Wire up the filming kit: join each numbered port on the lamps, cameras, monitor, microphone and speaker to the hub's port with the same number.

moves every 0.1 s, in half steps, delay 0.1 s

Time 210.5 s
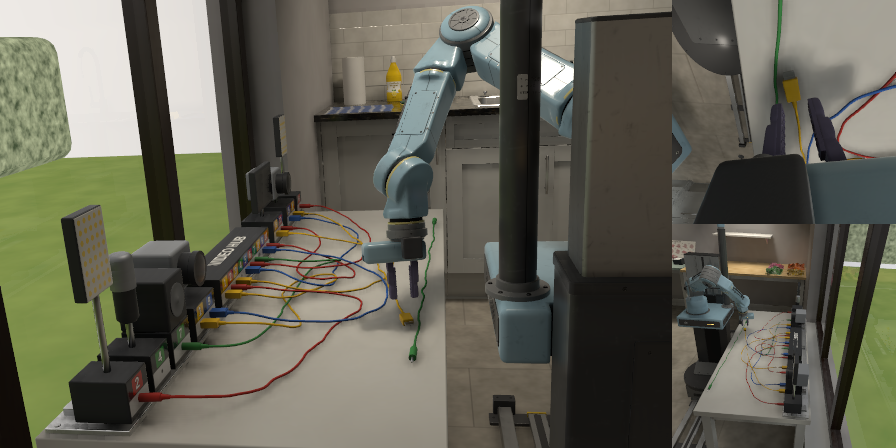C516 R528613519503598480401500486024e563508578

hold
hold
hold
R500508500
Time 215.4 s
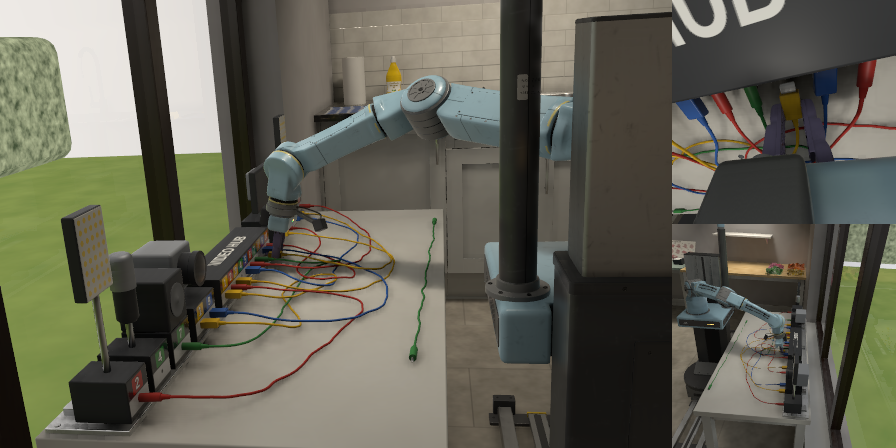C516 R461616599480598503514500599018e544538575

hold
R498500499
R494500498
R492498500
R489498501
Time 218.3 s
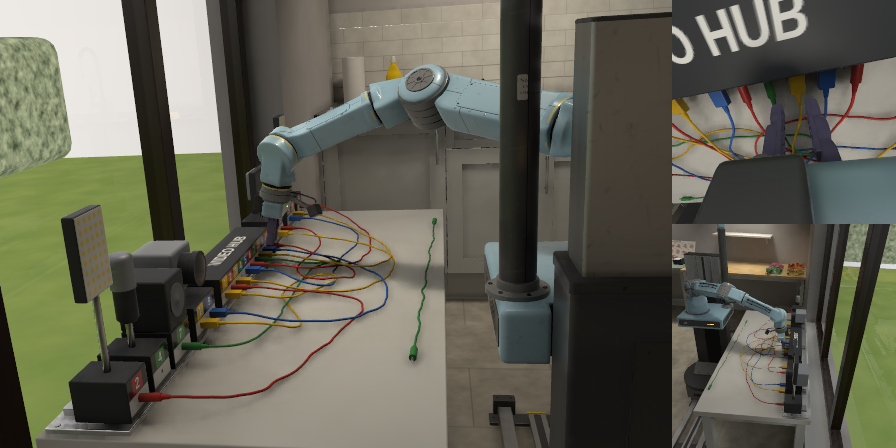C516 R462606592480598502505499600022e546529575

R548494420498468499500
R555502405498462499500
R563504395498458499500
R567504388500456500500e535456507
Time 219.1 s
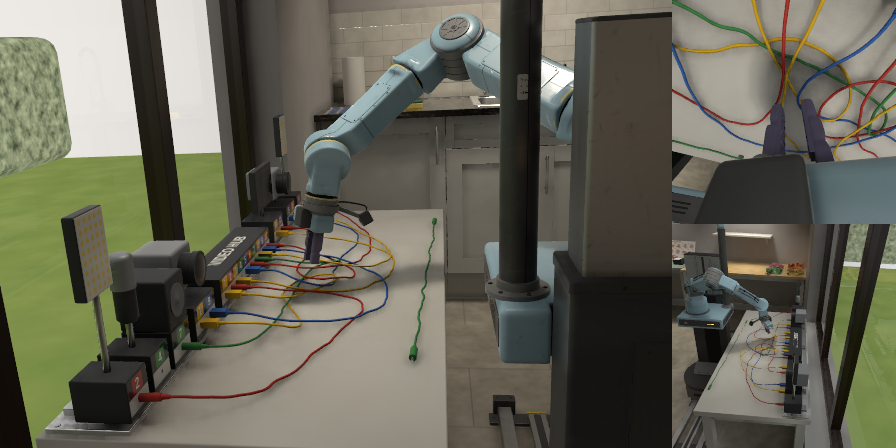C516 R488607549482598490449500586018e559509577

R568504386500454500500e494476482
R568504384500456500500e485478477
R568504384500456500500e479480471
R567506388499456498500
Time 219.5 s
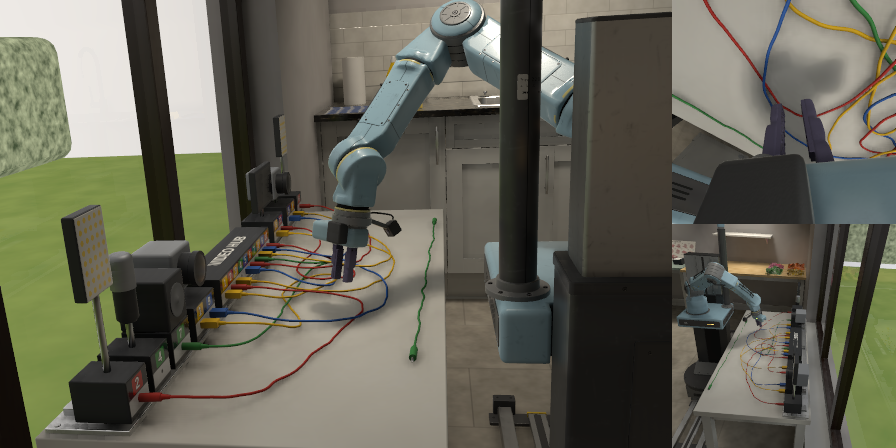C516 R504608524486598485423499564018e557503571

R568504386499454498500
R567504388500456500500
R566504393500458500500
R561506405498462499500e452506456
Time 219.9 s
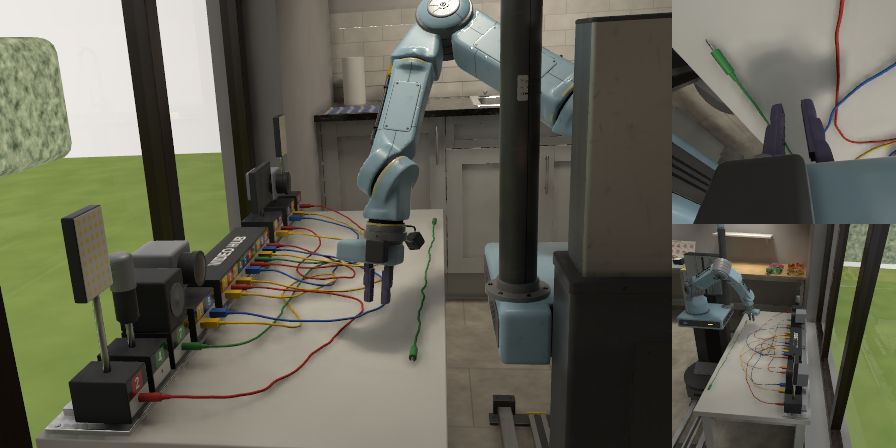C516 R518608500492598481406499535018e547500561

R548510422498470499500e456516463
R533514447500480500500e462520471
R518518470500488500500
R510520486
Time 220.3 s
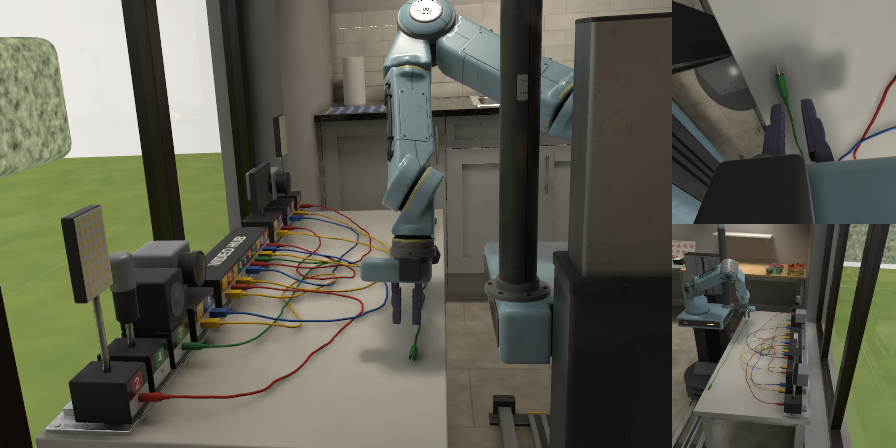C516 R526611487496598480402499518018e539504555

R503518497
R500512500
R498504499500498500500
hold
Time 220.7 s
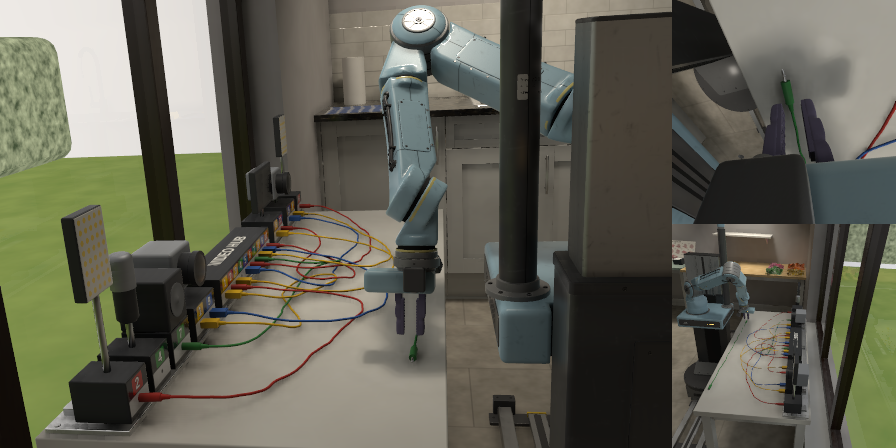C516 R527614487496598480402500517018e537507555

hold
hold
R502508501
R504516499
R507530498500498500500
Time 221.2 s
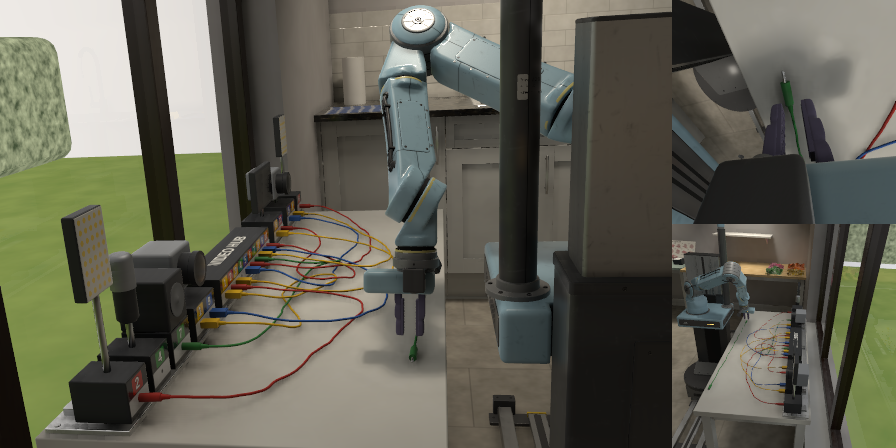C516 R527615487496598480401500517018e536509555

R504538499
R502532501
R502522501
hold
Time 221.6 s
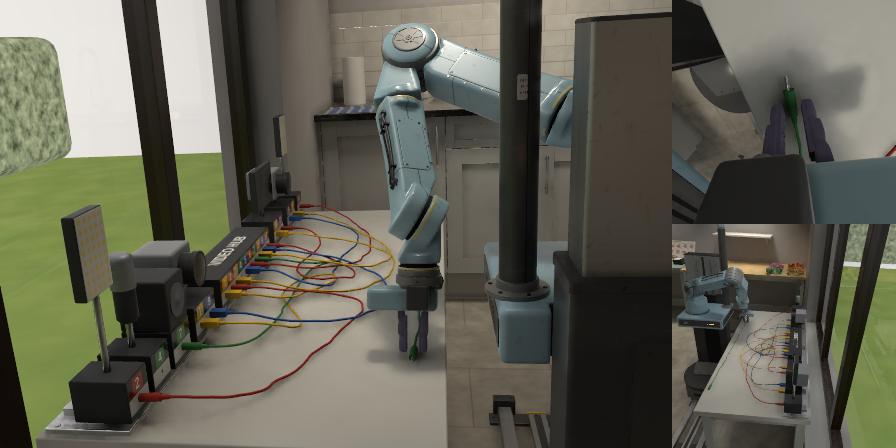C516 R528622486496598480401500516018e533516556

hold
R500504500500500500482
hold
hold
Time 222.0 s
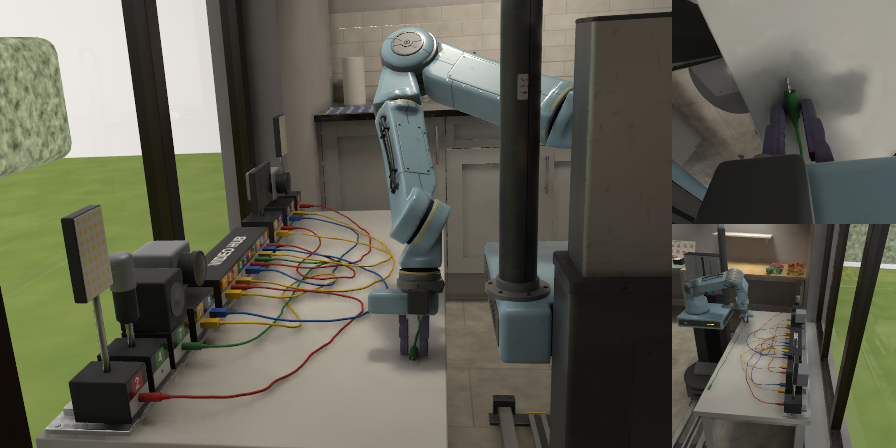C516 R528622486496598480401500516012e533516555

hold
hold
hold
hold
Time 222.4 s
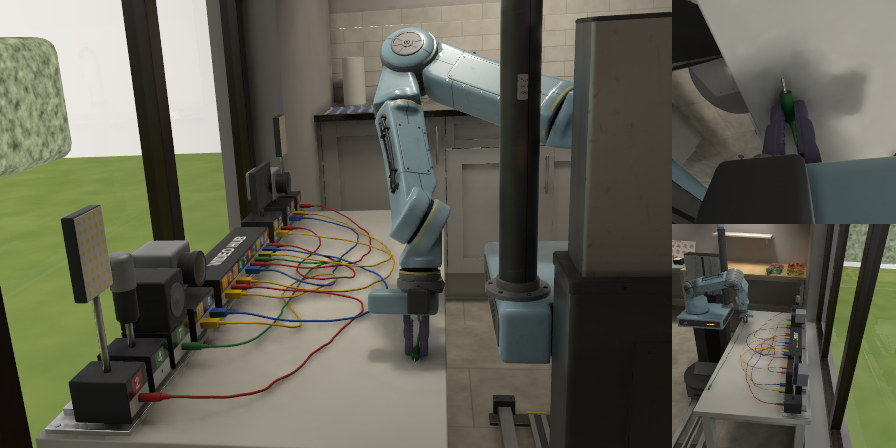C516 R528622486496598480401500516010e533516555

hold
R500488500
R498470499
R491450495500504500500
R477440494501512498500
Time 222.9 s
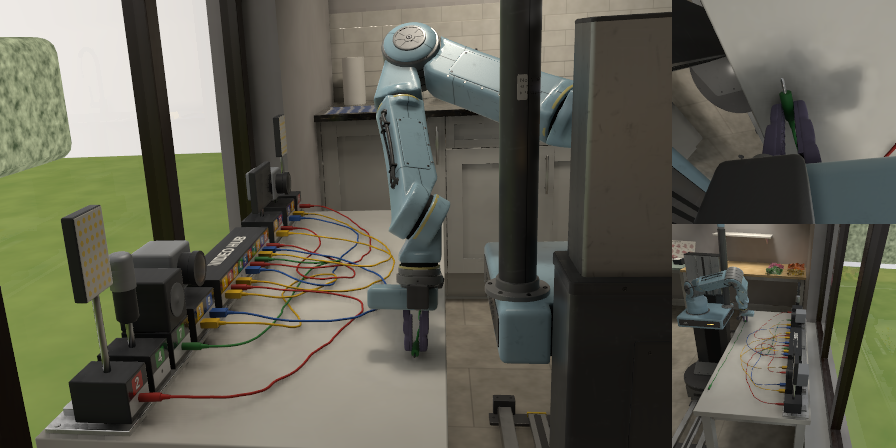C516 R528618486496598480401500517010e536509554

R444446485500530500500
R415462477498548499500
R394482471498558499500
R386496469500564500500
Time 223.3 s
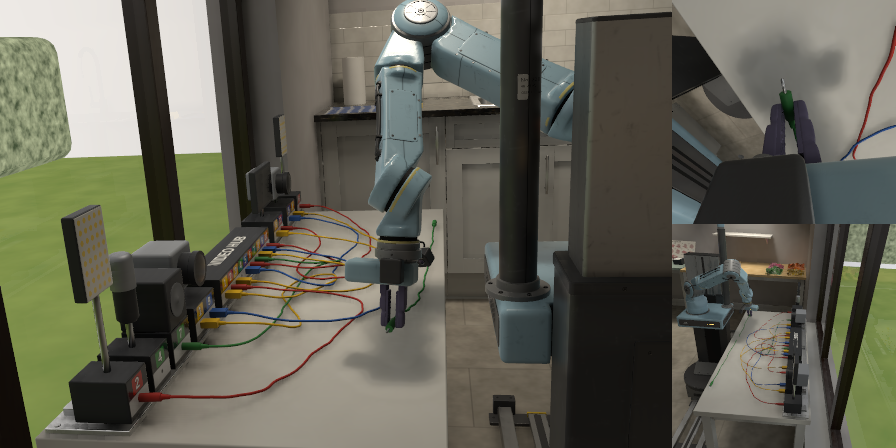C516 R513608483491598481410500543010e535505550

R382502468500566500500
R380502468499568502500e457534453
R382502468499568502500e456536447
R380502470502568501500e457534437
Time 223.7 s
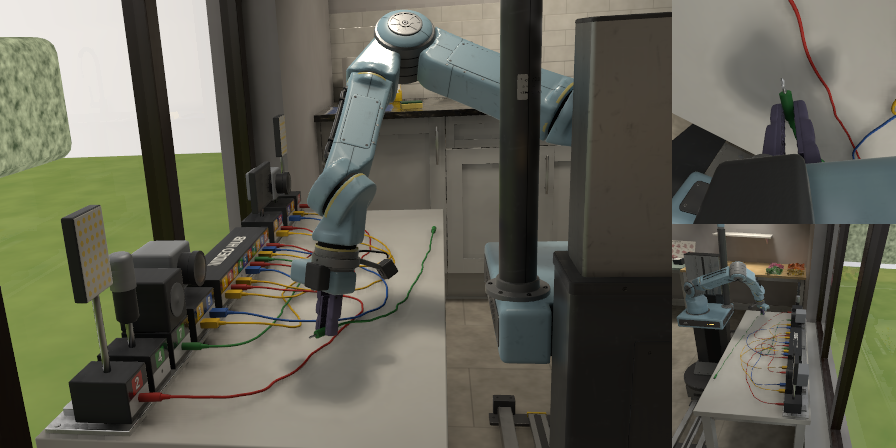C516 R484608475483598488447501585010e525512539

R382502470502568501500e457536428
R382504470499566502500
R387512474499562502500
R396520478501554502500
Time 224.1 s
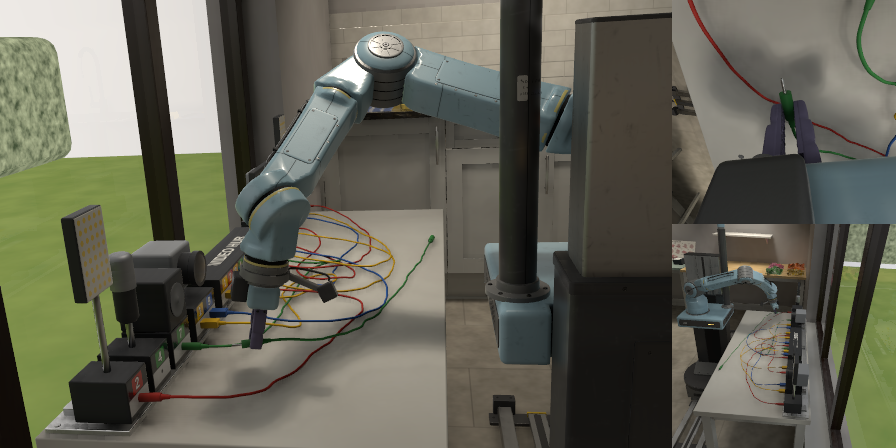C516 R461609469480598497488501599010e516521523

R419528486502538501500
R448532494502520501500
R468530502
R483522502499502502500
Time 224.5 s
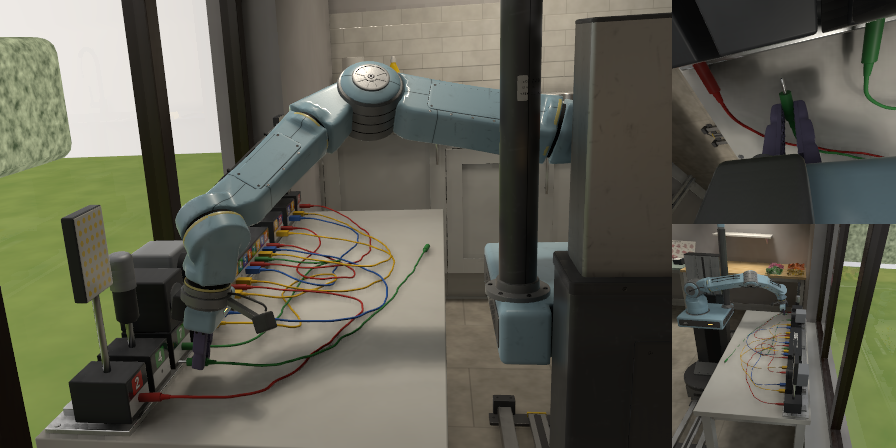C516 R445616467480598503513500599010e512531513

hold
hold
R500500500
hold
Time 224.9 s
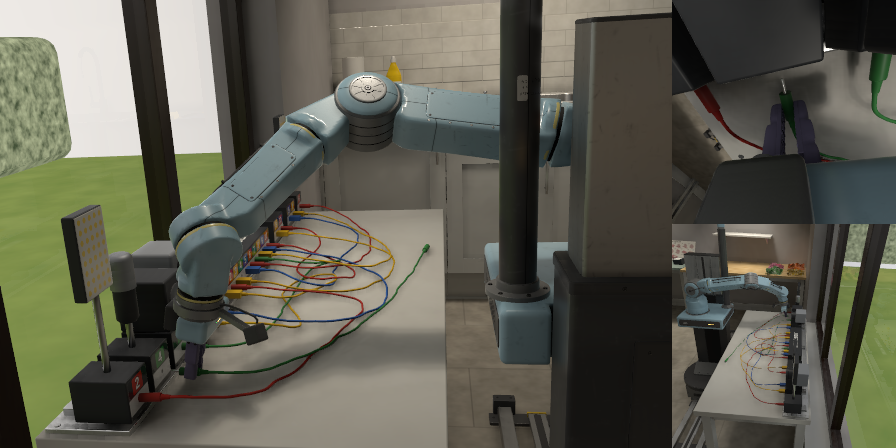C516 R444617467479598503514500599010e511532513

hold
R498500499
R494500498
R492500498501498498500
R490500499
R487500501
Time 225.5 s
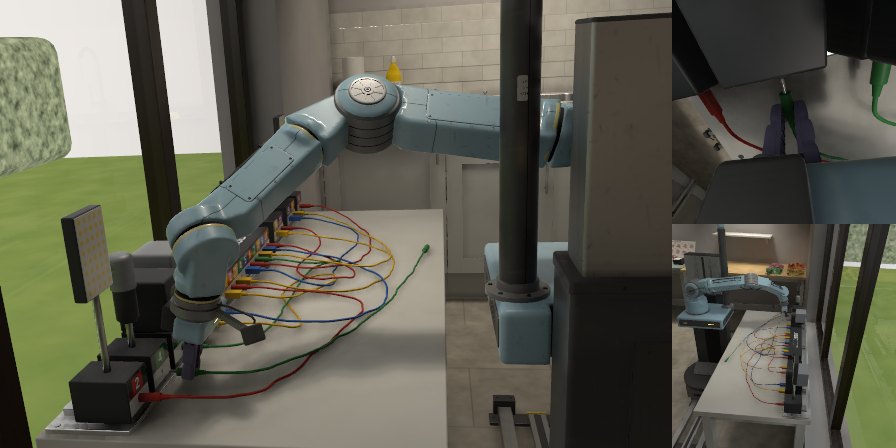C516 R443617467480598503513500599010e511533511

R487500501
R487500503
R485500502
R482500504
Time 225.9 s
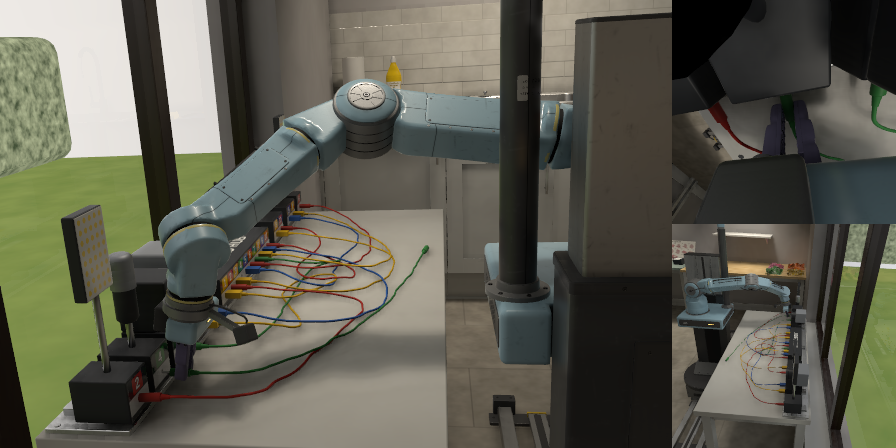C516 R441617467481598503513500599010e511535510

R481502503
R485502502
R481502503
R481502503
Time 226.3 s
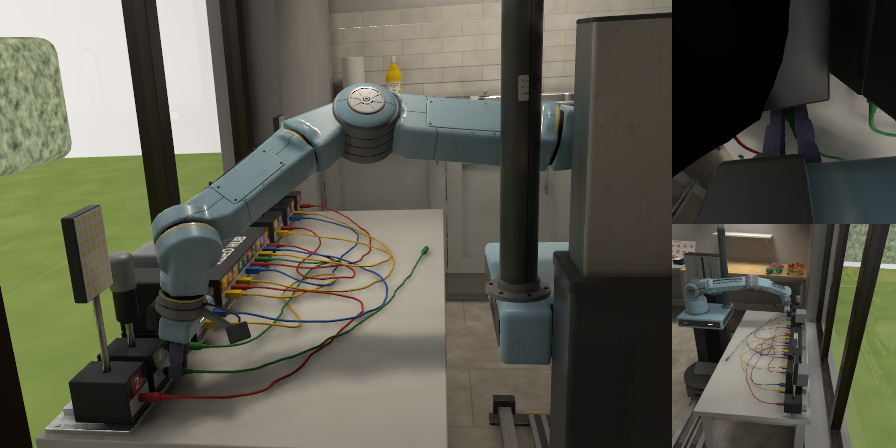C516 R438617467481598503513500599010e510536508

hold
hold
R493502502
R498502501e500502508
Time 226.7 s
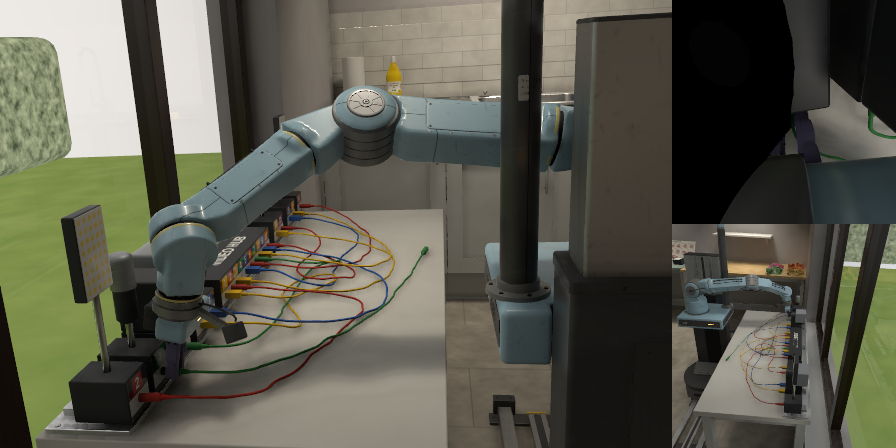C516 R438617467481598503513500599010e510536508

R502502501e501500511
Re501498504
hold
hold
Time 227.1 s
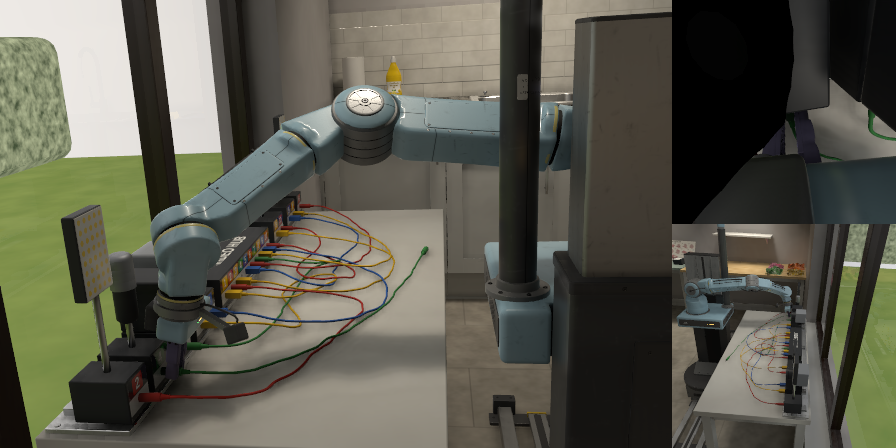C516 R438617467480598503513500599010e510536509

R504502501500500500510
R504502501500500500507
hold
R500500500
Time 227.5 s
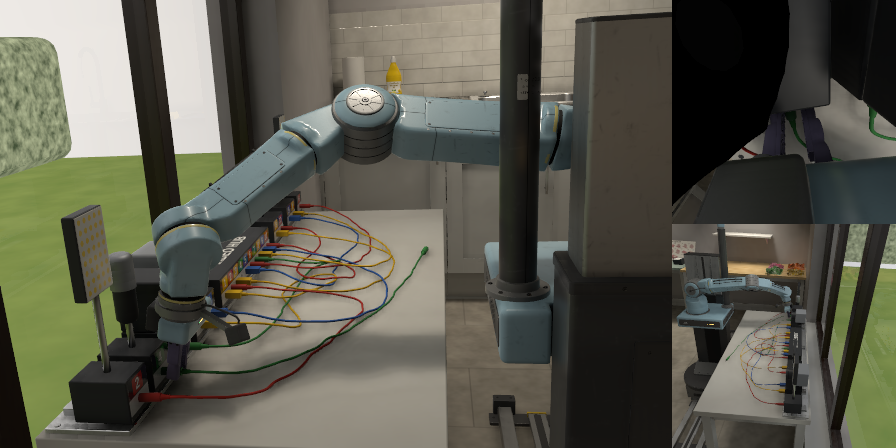C516 R438617467480598503512500599017e510536509

R502494501
R504482499
R506468500
R510458501500502500500
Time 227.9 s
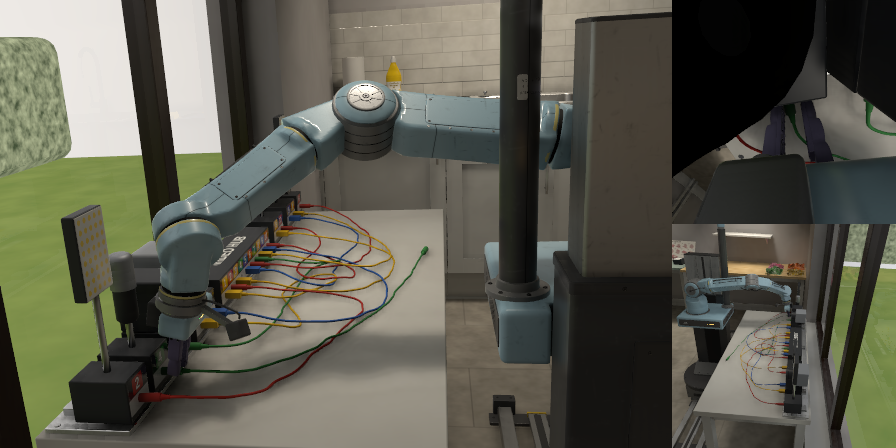C516 R439613467480598503513500599017e511533510

R516458509500504500500
R525466523500508500500e512466534
R532478542500514500500
R542492561500522500500
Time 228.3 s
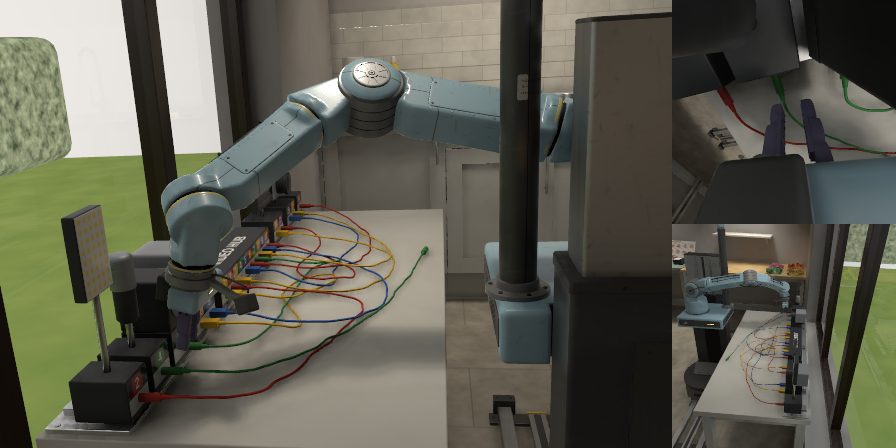C516 R444606472480598504519500598017e514525517

R553502579500528500500
R563504596501532498500
R570502608499536498500e543462588
R572502608498536499500e547466587
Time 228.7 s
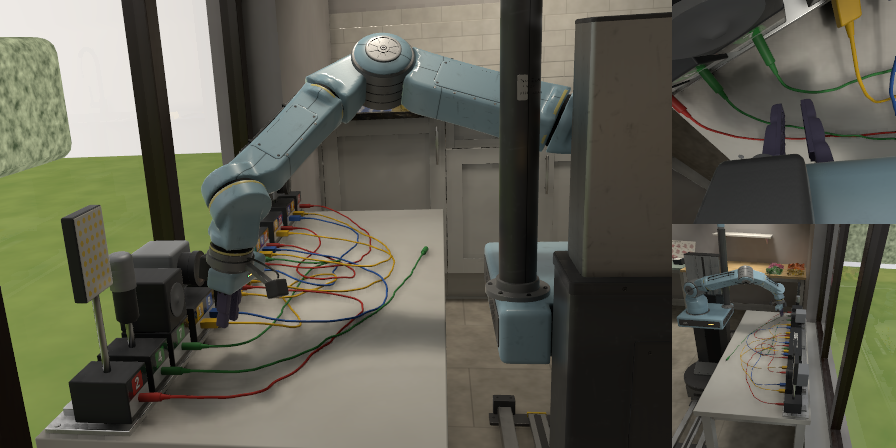C516 R460606495482598509545500589017e521516533

R574504611500538500500e551464580
R576502611500538500500e554466575
R574502611500538500500e557470571
R574504611501538498500e560474568
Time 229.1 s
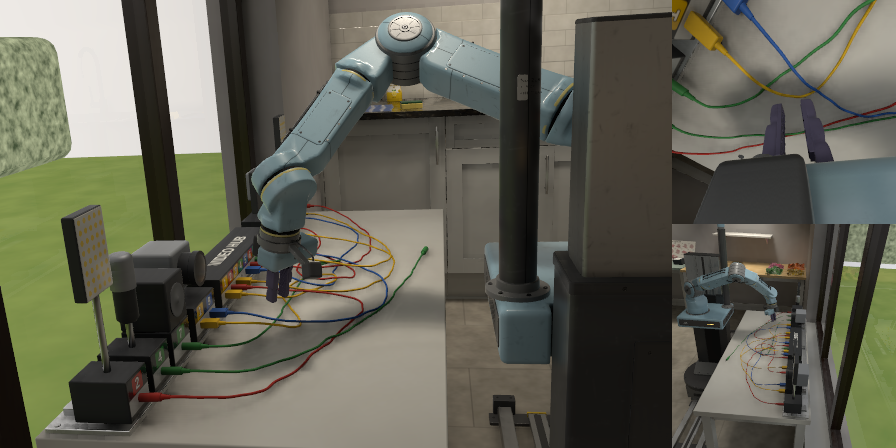C516 R474607517484598514567500574017e534508550

R574502611501538498500e563476565
R576502611500538500500e566476561
R576502611500538500500e569480560
R575504613500538500500
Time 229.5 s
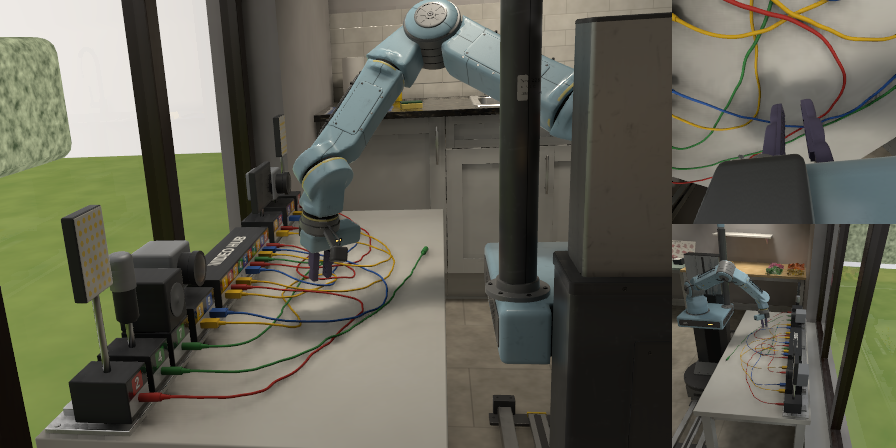C516 R493607544490598518587500549017e549503564

R574504611500538500500
R576502611501538498500
R576502610500538500500
R576502611500538500500e577496544
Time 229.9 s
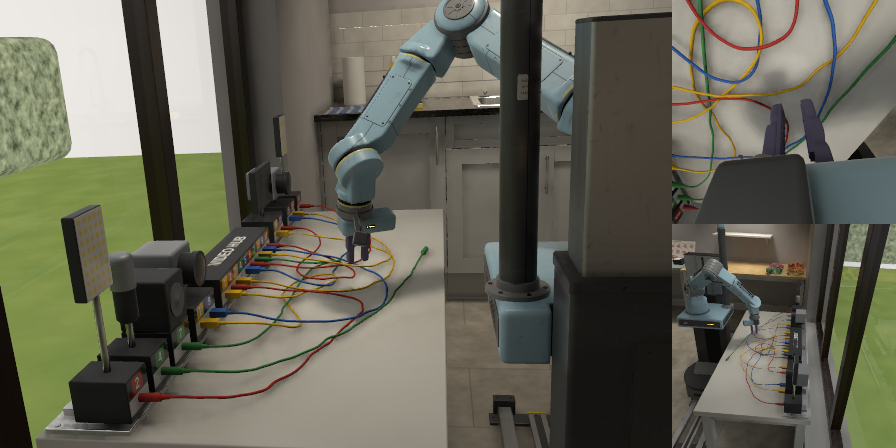C516 R508608565495598520597500525017e565500574

R576502611500538500500e576500541
R576504611500538500500e574500534
R576502610500538500500e572504532
R575502607501538498500
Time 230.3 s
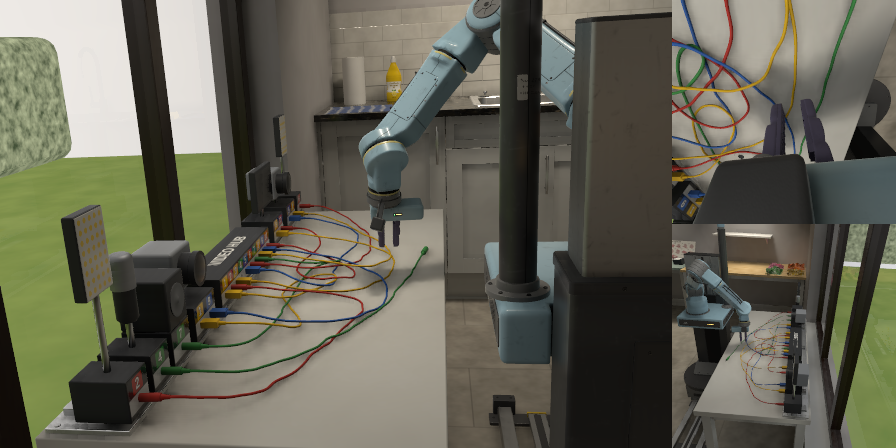C516 R527608593501598520600500492017e581500583

R567502599500534500500
R560502586500530500500
R548504567500522500500
R533508548502516501500
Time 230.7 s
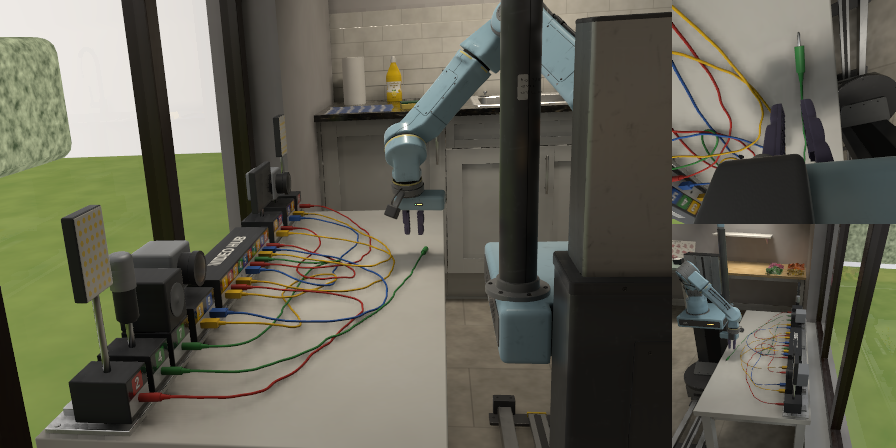C516 R538609608505598519596500474017e592502587

R521514530502510501500
R510518515501506498500
R503518505
R499516502
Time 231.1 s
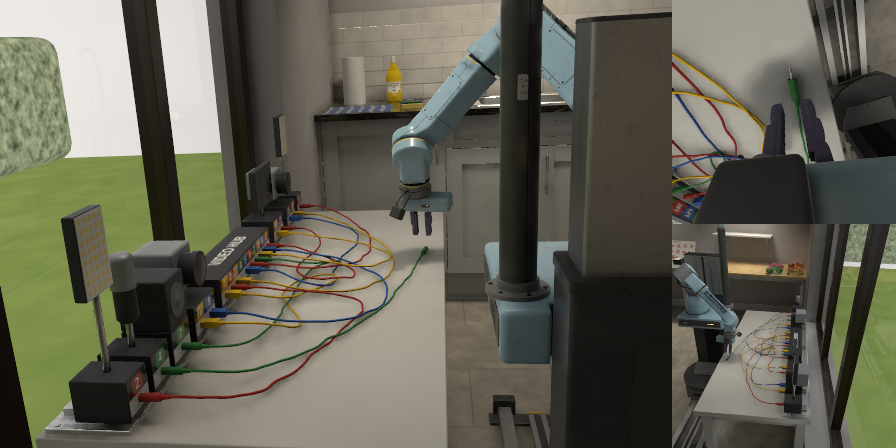C516 R541613613507598520595500468017e593505588

R502510501
R500504500
hold
hold
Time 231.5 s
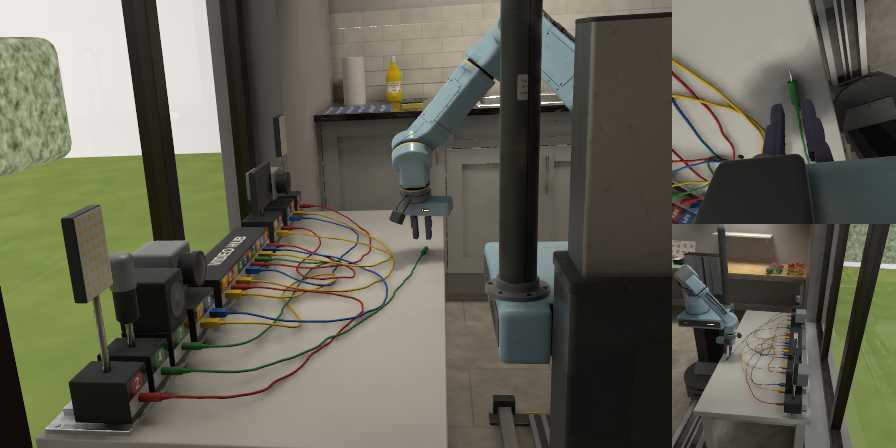C516 R541614613507598520595500468017e592505589

hold
R502508499e507508506
R504516499
R504530499499498502500
R502536499
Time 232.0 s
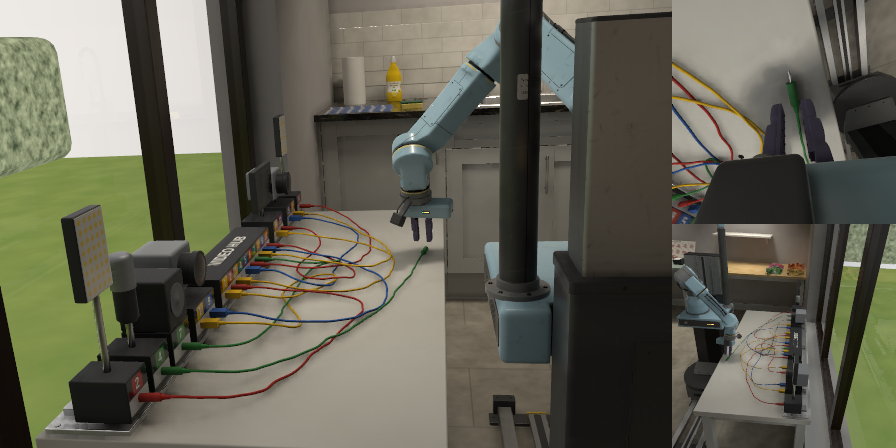C516 R541617613507598520595500469017e593508590

R502532499
R500522500
R500512500
hold
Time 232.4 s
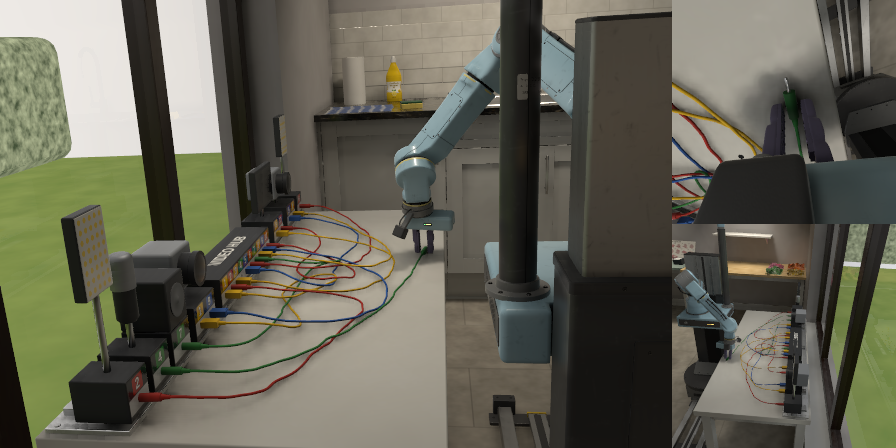C516 R542623613506598520595500469017e592512591

hold
R500502500500500500483
hold
hold
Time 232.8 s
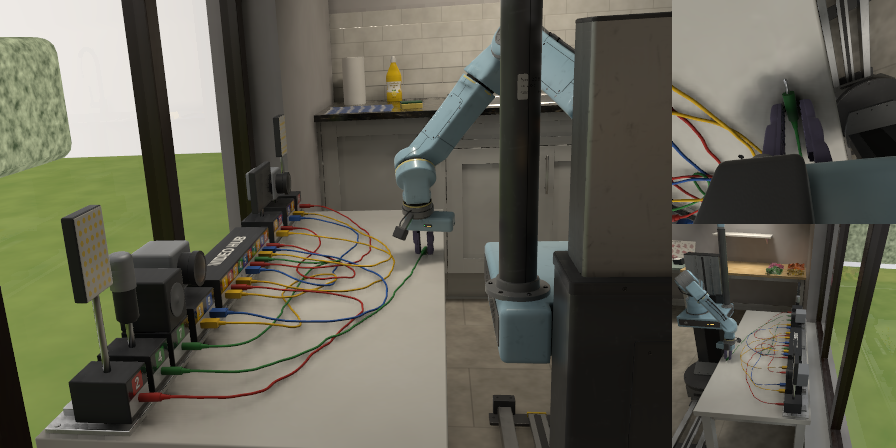C516 R542623613506598520595500469011e592512591

hold
hold
hold
hold
